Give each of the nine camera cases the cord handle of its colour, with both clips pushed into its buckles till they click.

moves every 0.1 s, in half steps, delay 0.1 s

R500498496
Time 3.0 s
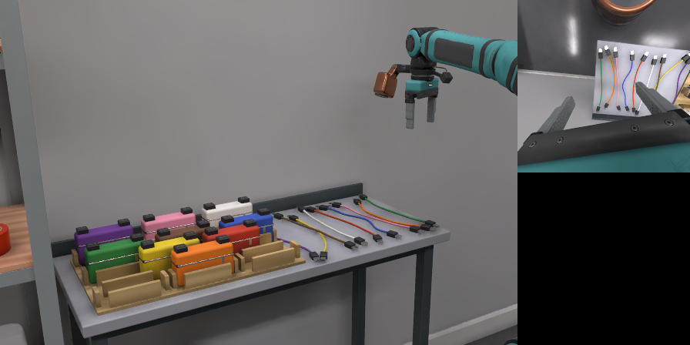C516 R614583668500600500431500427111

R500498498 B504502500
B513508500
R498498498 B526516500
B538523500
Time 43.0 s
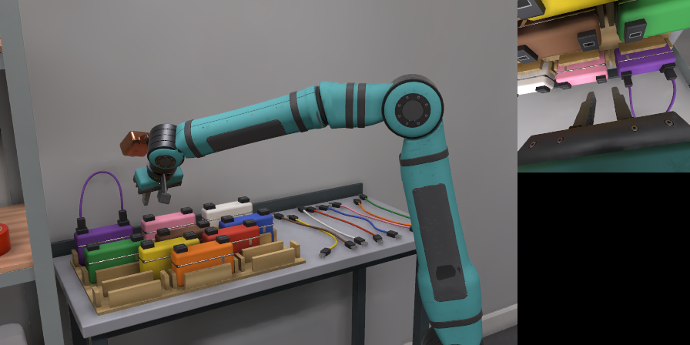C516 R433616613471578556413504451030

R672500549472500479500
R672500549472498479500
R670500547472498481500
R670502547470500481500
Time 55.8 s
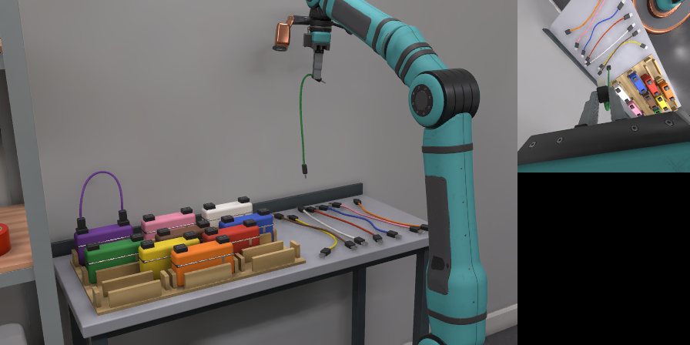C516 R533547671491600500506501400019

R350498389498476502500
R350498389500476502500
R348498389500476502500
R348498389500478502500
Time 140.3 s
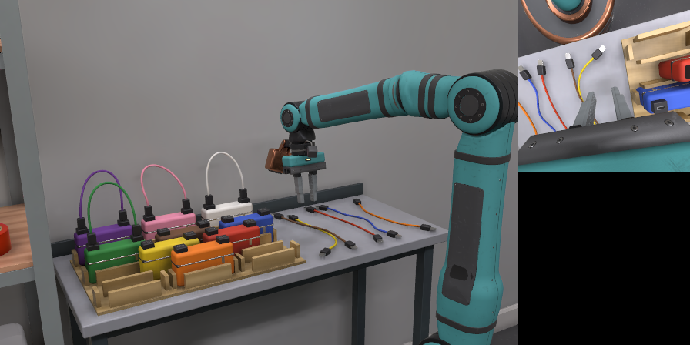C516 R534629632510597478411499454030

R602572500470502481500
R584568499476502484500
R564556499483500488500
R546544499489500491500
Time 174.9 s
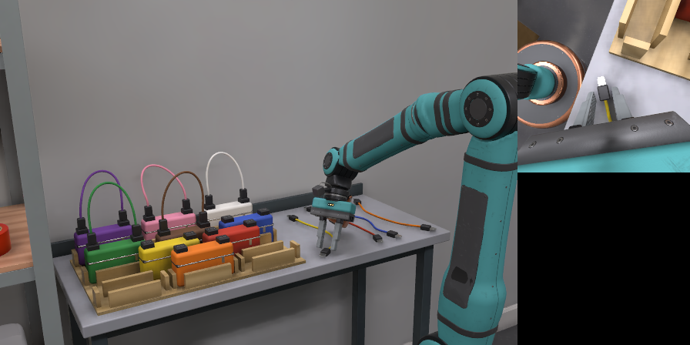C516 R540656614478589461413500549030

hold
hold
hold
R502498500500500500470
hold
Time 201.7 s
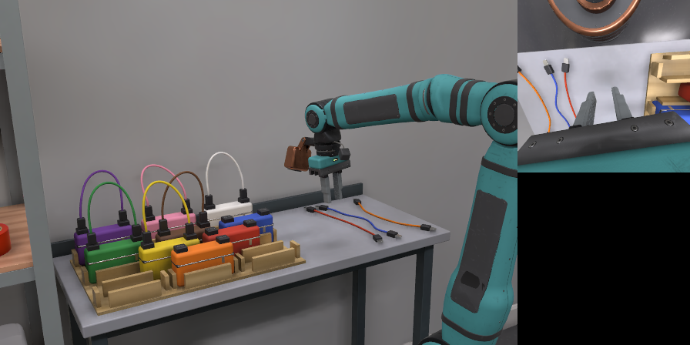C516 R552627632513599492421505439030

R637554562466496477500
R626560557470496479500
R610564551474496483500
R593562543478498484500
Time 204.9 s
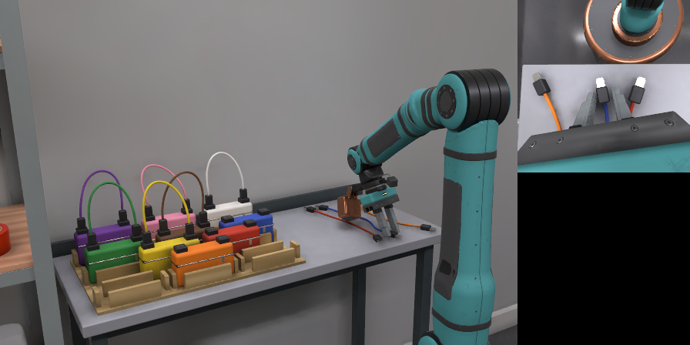C516 R591657642529589466424500435030

hold
hold
hold
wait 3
R502490498
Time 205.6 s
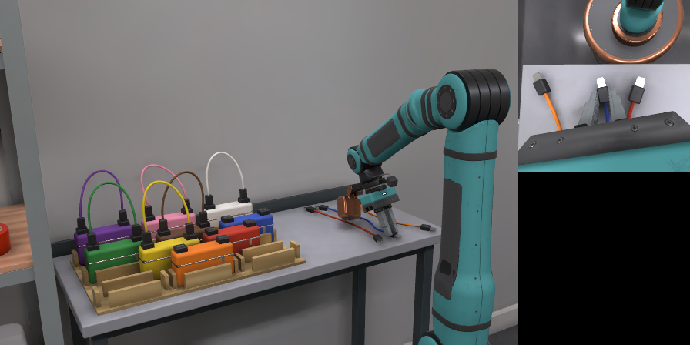C516 R590657642529589466424500435019

R500480500
R496458504502496504500
R491438513505494510500
R484408524510488515500
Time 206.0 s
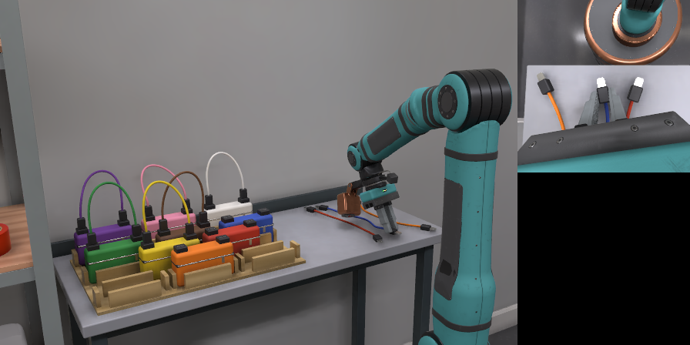C516 R590652643528590467425499434019

R477386534514484521500
R469364549517480526500
R460354564521476532500
R452352577522476534500
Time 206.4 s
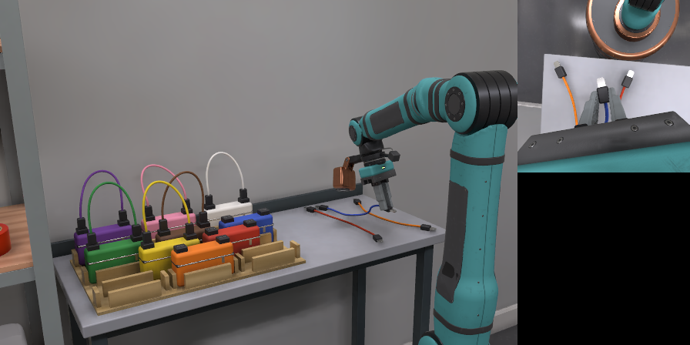C516 R586633650519595477432496427019

R446352586523474532500
R440360597523476530500
R434368605521476526500
R427378614521476524500
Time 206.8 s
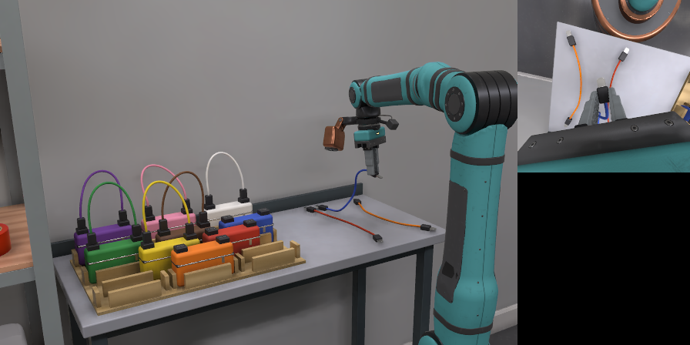C516 R577611665505599490443495418019

R424388620518476522500
R424394622518476518500
R428396618516478516500
R436390603513478513500
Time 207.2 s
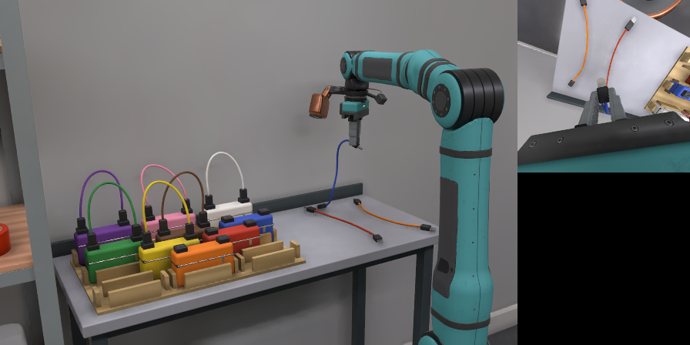C516 R565594684495600499455497411019

R444382586509480509500
R458382563507484505500
R470388543504486504500
R482404524504490502500
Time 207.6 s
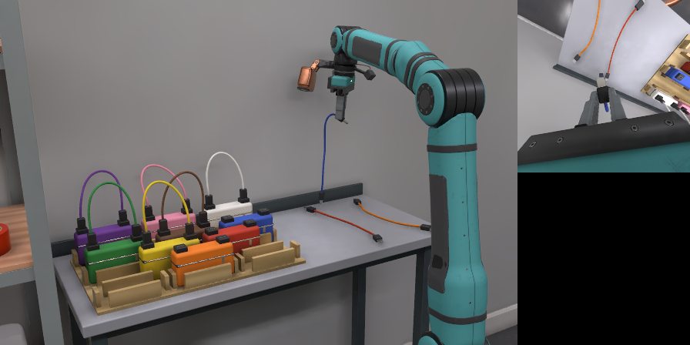C516 R558577695491600503464499407019

R491422511
R496450502
R500472498500498500500
hold
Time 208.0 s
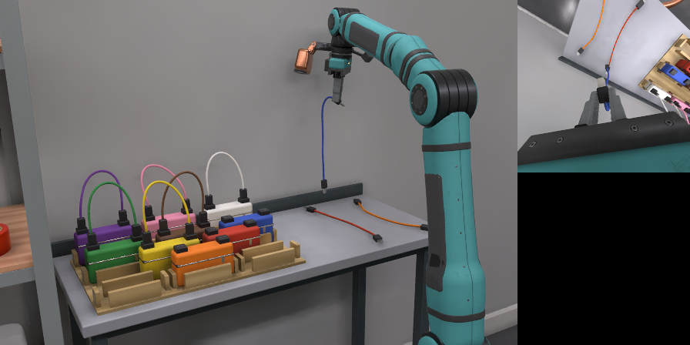C516 R557567697490599504466500406019

hold
hold
hold
hold
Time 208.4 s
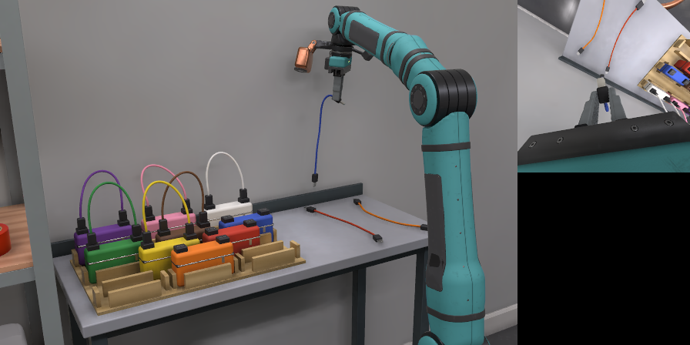C516 R557567697490599503467500406019

hold
hold
hold
hold
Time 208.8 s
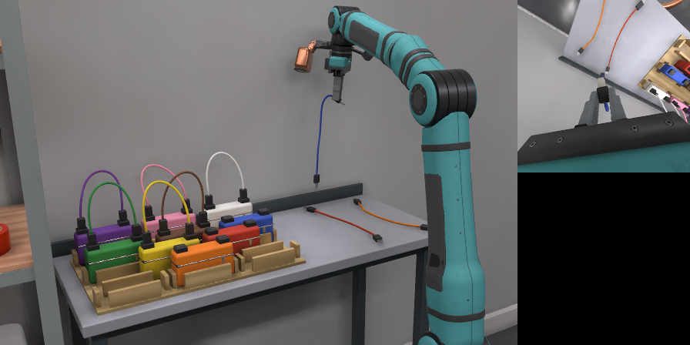C516 R557567697490599503467500406019

hold
R497478494500494500500
R493456489500488500500
R484424482500476500500
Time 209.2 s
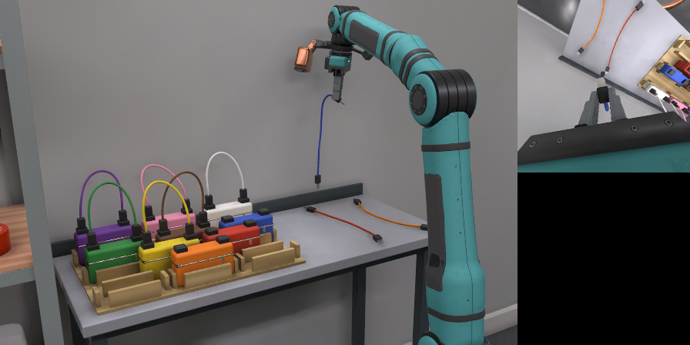C516 R557565697490599503469500405019

R477402474500466500500
R468402463500454500500
R459416454500446500500
R446444439500440500500
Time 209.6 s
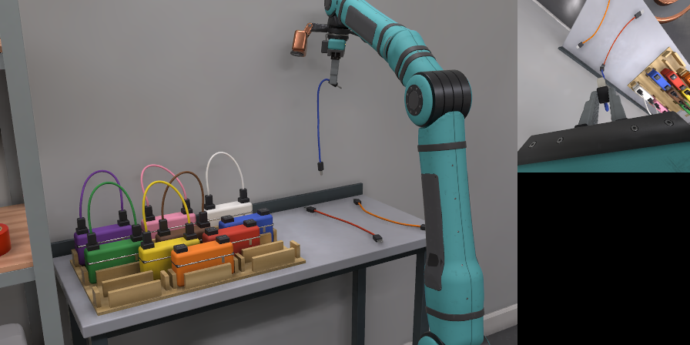C516 R552551692490600501490500400019

R432470427500436500500
R420488410500436500500
R409494395500440502500
R399496378498448502500
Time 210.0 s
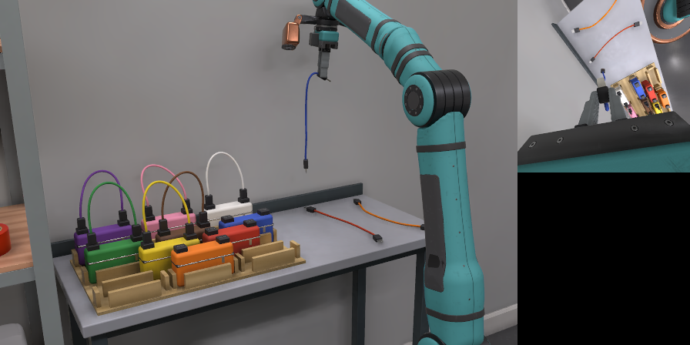C516 R541547680491600498524501403019

R394498366498458502500
R395498358498472502500
R401498357500484502500
R410498364
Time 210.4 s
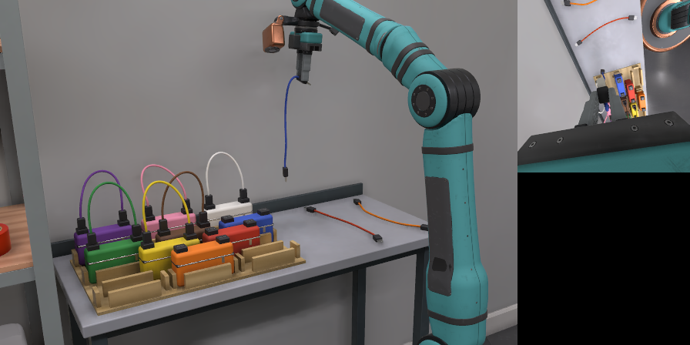C516 R524547659491599496542500409019

R419498376
R429504393
R438514406498500502500
R450526423
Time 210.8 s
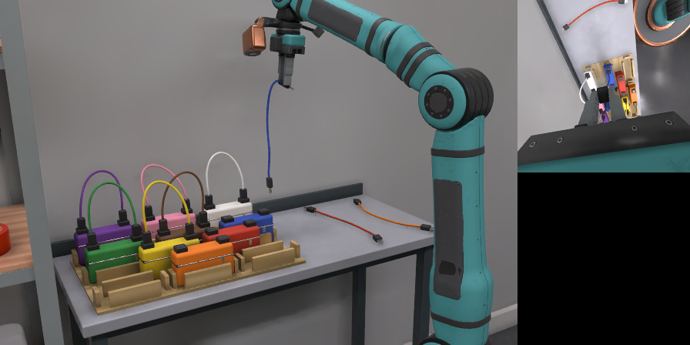C516 R513548642491599496543501410019

R459534438
R471534453
R480528466
R490518481
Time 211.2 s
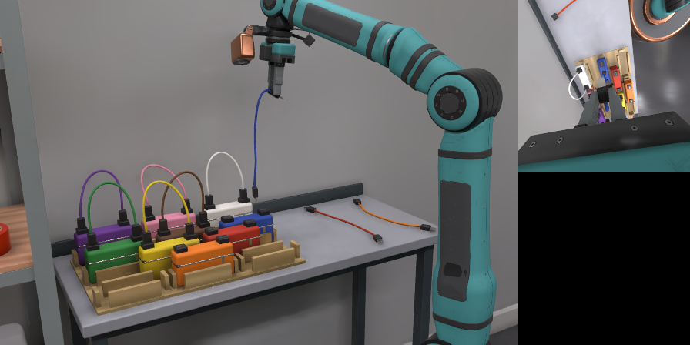C516 R507553633490599496543501410019

hold
hold
hold
R502498498
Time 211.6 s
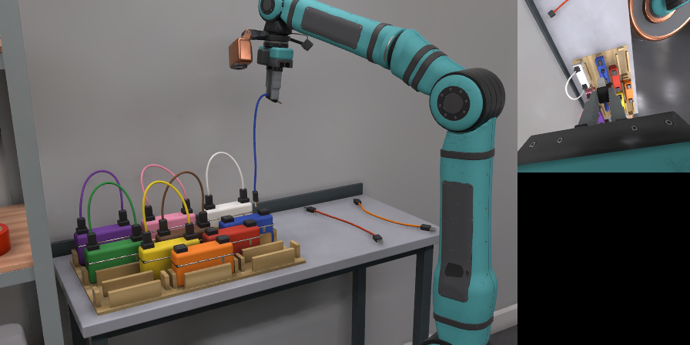C516 R506555632490599496543500410019

hold
hold
hold
hold
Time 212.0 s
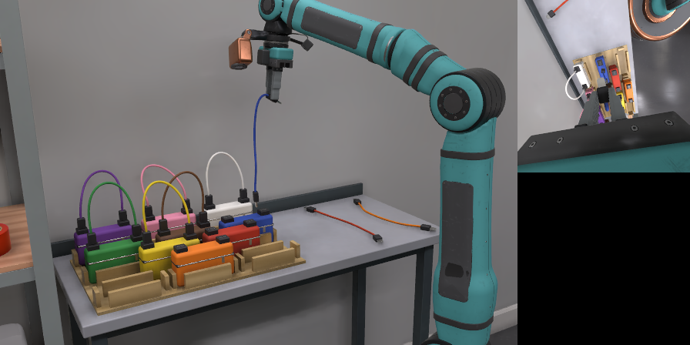C516 R506555632490599496543500410019

R500500502500496500500
R498502504500492500500
R497508506500486500500
R495512507500480500500
R492522505500476500500
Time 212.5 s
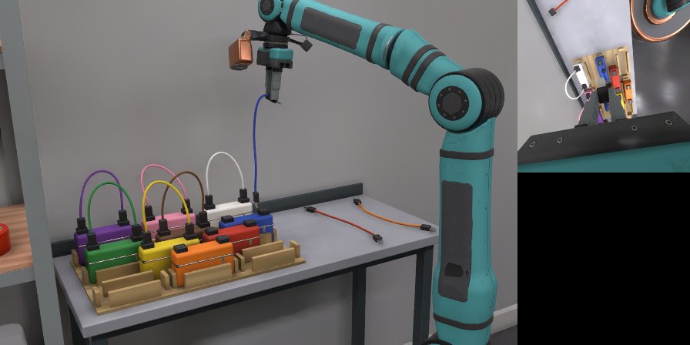C516 R506556633490599495547500412019

R486530503500474500500
R474546497496476504500
R461560490493482509500
R444574484490496517500
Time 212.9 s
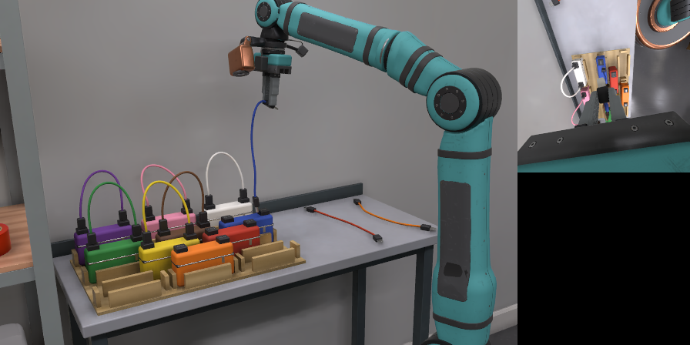C516 R503561633490599493559500419019

R430584483486512524500
R422590484485532530500
R418592486483550534500
R423588492487570533500
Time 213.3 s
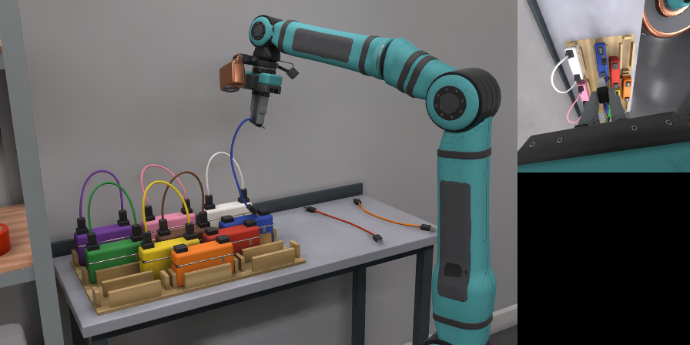C516 R492574631478597487553501415019

R431580495491586533500
R445570498495600529500
R455560497499608526500
R465554494502610522500
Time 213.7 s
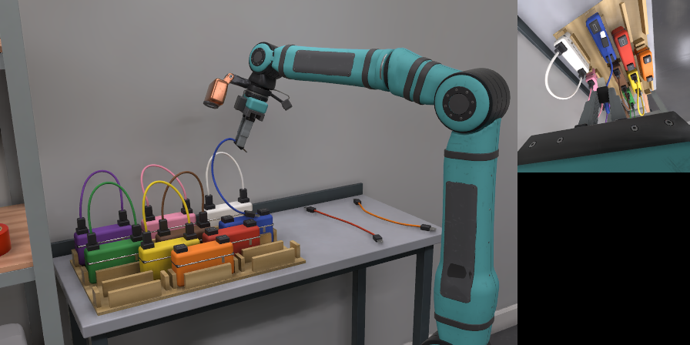C516 R481587631459591497510501400019

R469550491506608519500
R475550489510598521500
R478552486515588525500
R482554484519580526500
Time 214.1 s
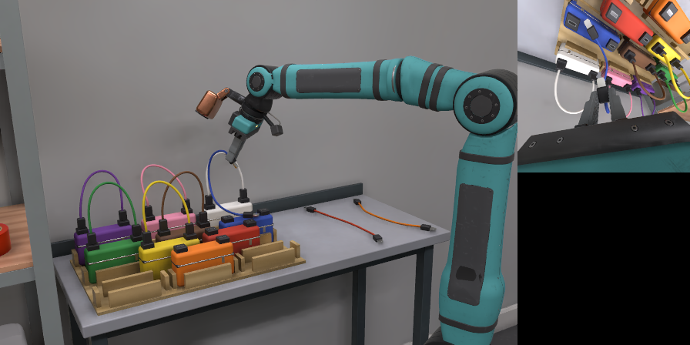C516 R476596630456587524455502411019

R484558482523570526500
R486560479527562527500
R490566477529552527500
R493568475533542529500
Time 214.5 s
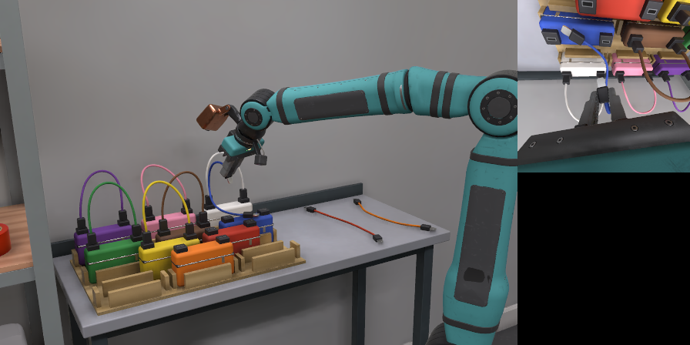C516 R474606627460576550424503435019

R497570472537534530500
R499566474537526528500
R502558476535518525500
R502544480528510519500
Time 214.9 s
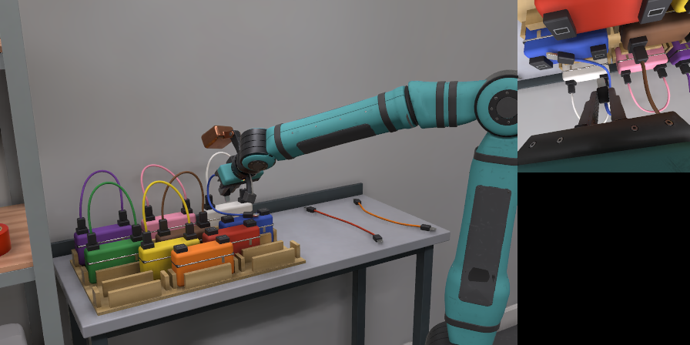C516 R473617624461559571413502451019

R505530485522506514500
R505516489513502509500
hold
hold
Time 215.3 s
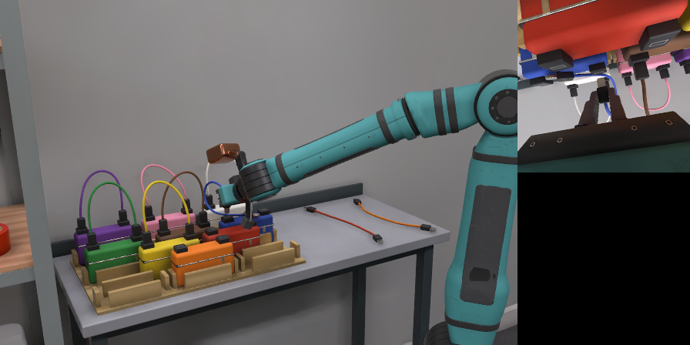C516 R474623621460547578411500454019

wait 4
R502498500
hold
hold
R502502502
R502508504502500502500
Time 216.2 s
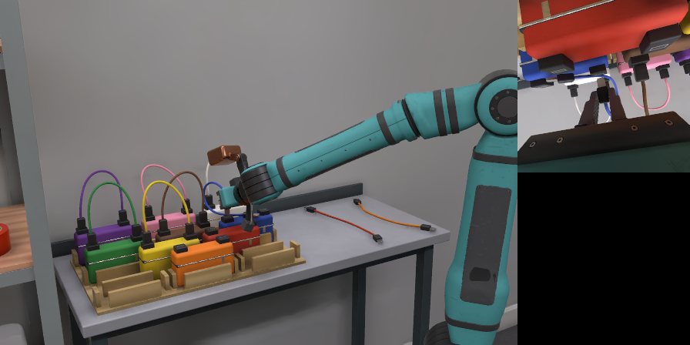C516 R474623621459547578411500454019

R502516502
R502520502
R502520500
R502522500
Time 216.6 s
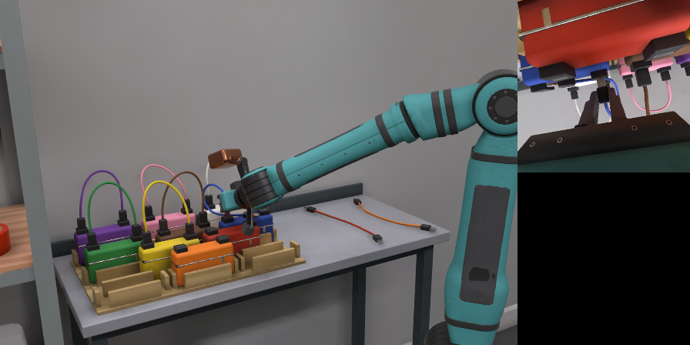C516 R474626622459546579411500454019

R502526500
R502530500
R502526500
hold
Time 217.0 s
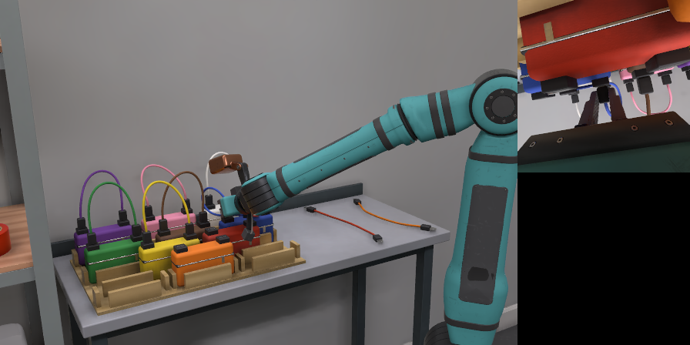C516 R474629621459545579411500454019

R502508500
R502500500
hold
R502498500
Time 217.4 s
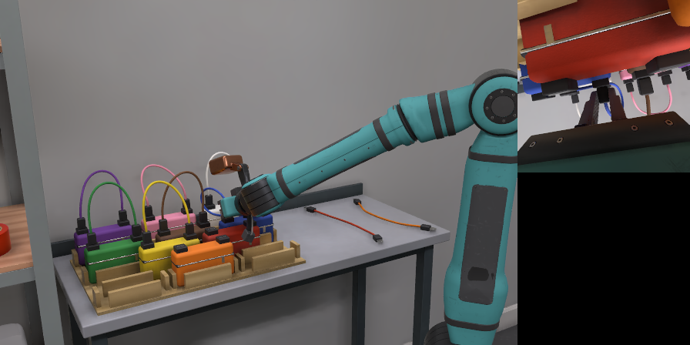C516 R474629622459545579411500454019

hold
hold
hold
R502498500498500498511
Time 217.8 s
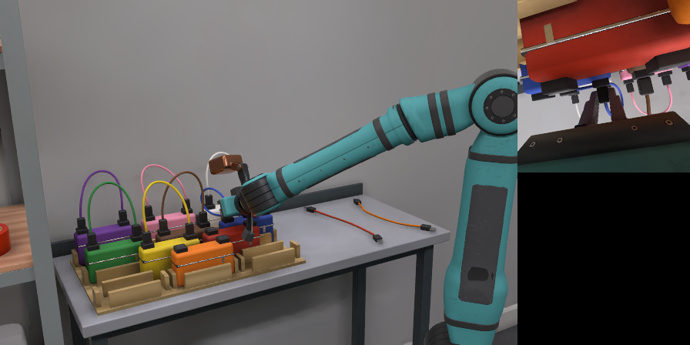C516 R474629622459545579411500454019

hold
hold
hold
R504496496
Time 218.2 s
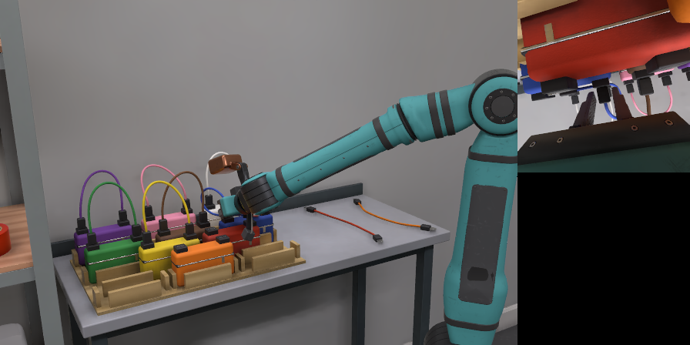C516 R474629622459546579411500454030

R507492491
R512482483500500498500
R515468474498498496500
R521456472493494487500
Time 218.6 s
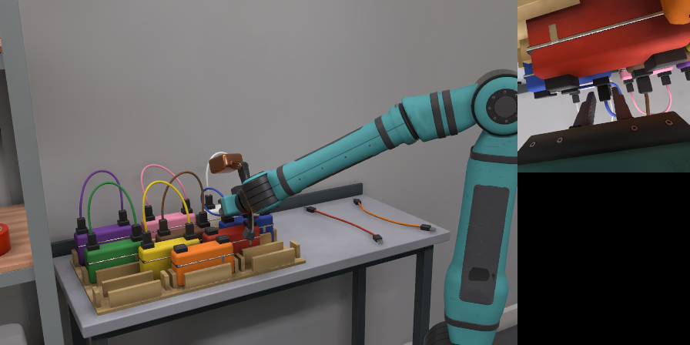C516 R475627620459547578411501454030

R525448473485488475500
R528450481478482462500
R523456492471476455500
R520466500467472451500
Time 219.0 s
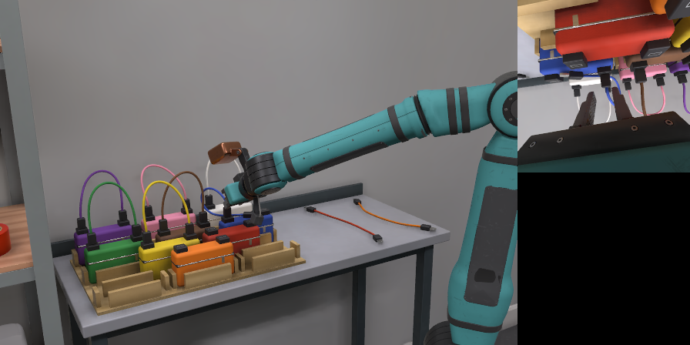C516 R479620617463561570416511447030

R517476510462466448500
R516488518460462444500
R516496522458456444500
R517508528452450441500
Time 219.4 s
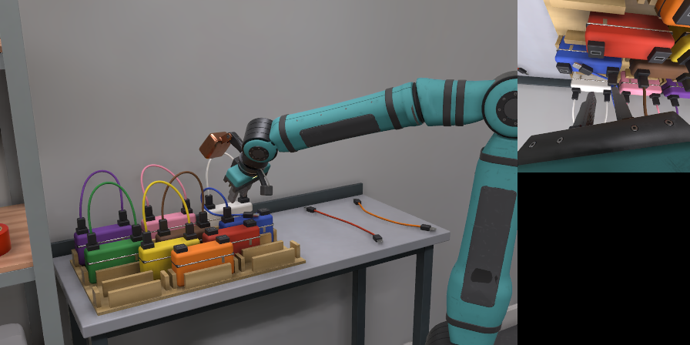C516 R481617619473583550432521429030

R520516534443442437500
R520520536442438440500
R518522536442440448500
R517520530450450459500
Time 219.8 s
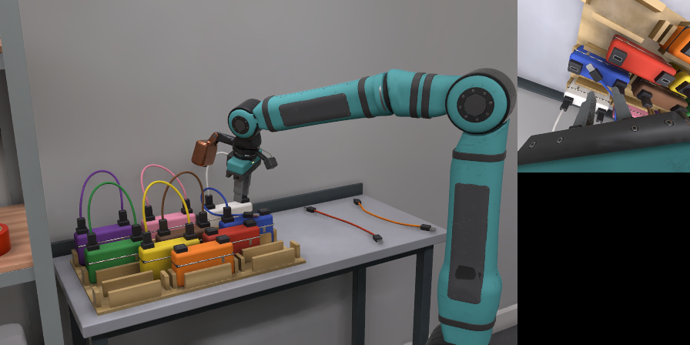C516 R484620625493598517464514408030

R515520525461460468500
R512514517474474479500
R507508509
hold
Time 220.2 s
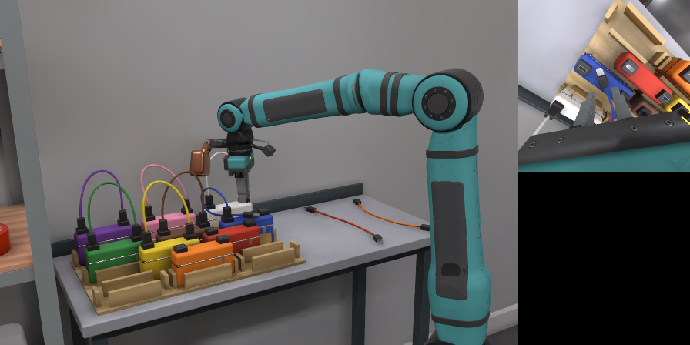C516 R486623628505600499482500402030

R502498500498498498500
hold
hold
R504506498499498488497
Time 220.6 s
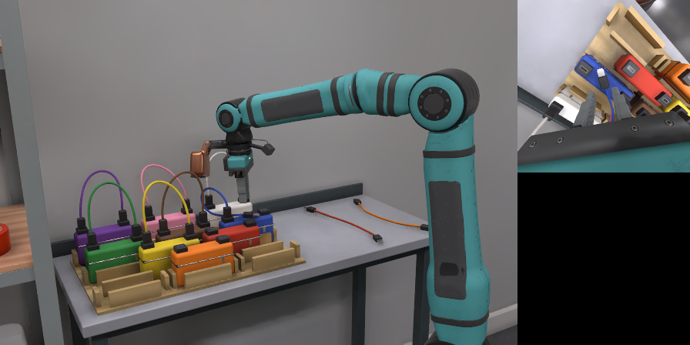C516 R486623628506600498483500401030

R508514497496496476500
R510526495494494458500
R510534495493492446500
R510540495492494444500
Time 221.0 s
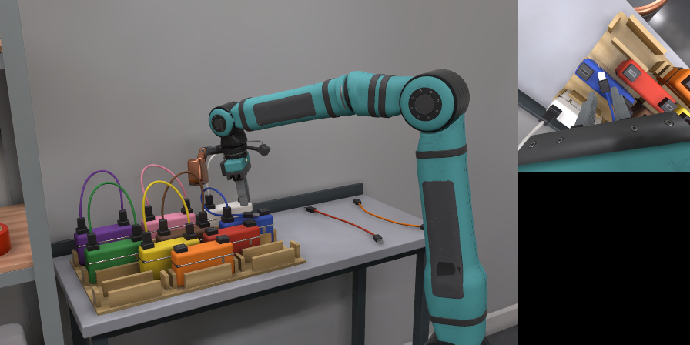C516 R487627628523597496486500401027

R508540495493494448500
R506532495496498462500
R504524498497498474500
R504512500499500486500
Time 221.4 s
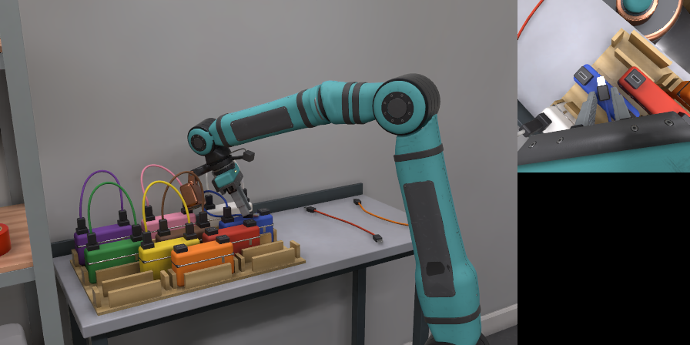C516 R487633627545589494488500401027

R502506500
hold
hold
R502498500
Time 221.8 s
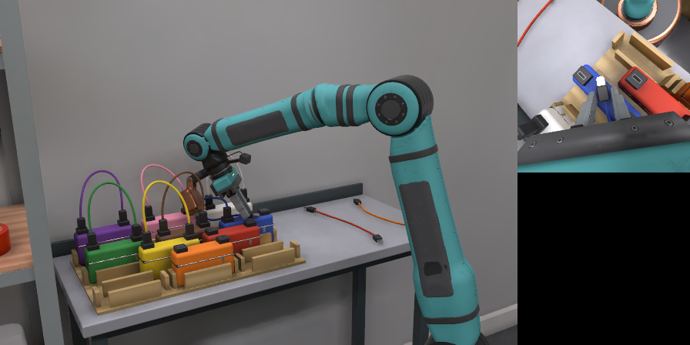C516 R488634627548588494488500401027

hold
R502498500500500500473
hold
hold
hold
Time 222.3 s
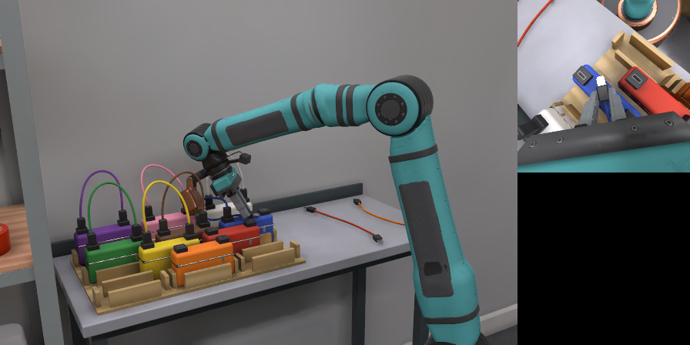C516 R488634627548587494488500401019

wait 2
R502496500
R502490500504502504500
R504482500509504507500
R506470501520510516500
R510462503533516525500
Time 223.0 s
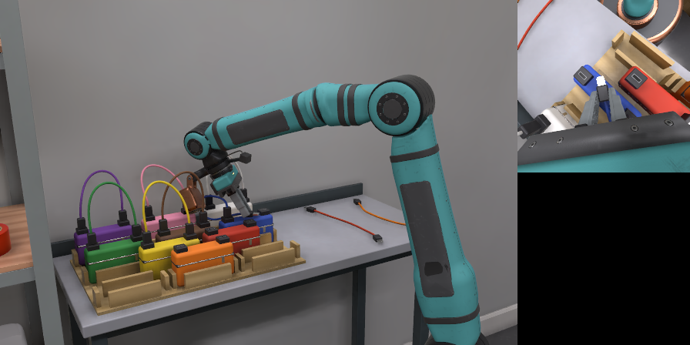C516 R488632627545589496486503401019

R515450507550526539500
R517446508564534554500
R521446512576542571500
R526452515581546584500
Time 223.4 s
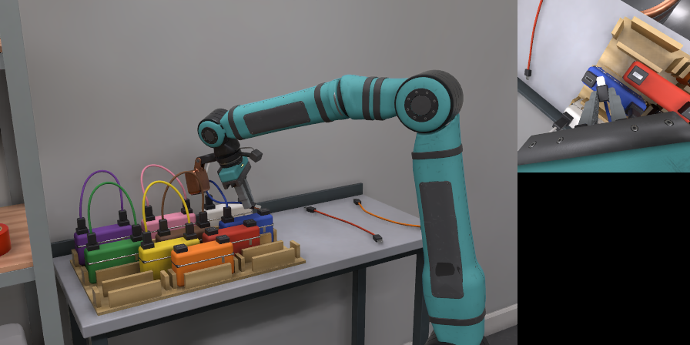C516 R490625629524595519466526410019

R528460517580548594500
R530468517575546601500
R527480513562538600500
R527492511552532595500
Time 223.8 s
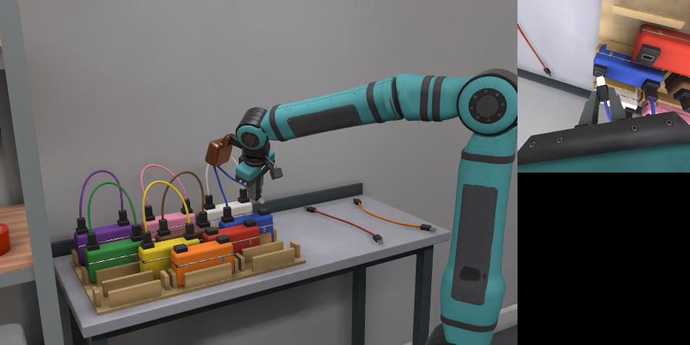C516 R494619632487582555430532437019

R523502510543524586500
R521508508536520577500
R517512504528516561500
R512514501519510546500
